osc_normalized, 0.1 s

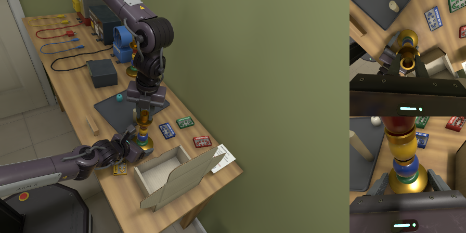R 523 84 18, 62 50 -60, 63 -78 1, 88. L 527 87 182, 0 0 -100, 95 -31 0, 29. Base. Camera 434 -367 713, 27 61 -74, 96 -22 17

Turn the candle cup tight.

[0.000, 0.000, 0.000, 0.000, 0.000, 0.000, -0.51, 0.003, -0.001, 0.000, 0.000, 0.000, -0.320, 0.66, 0.000, 0.000, 0.000]
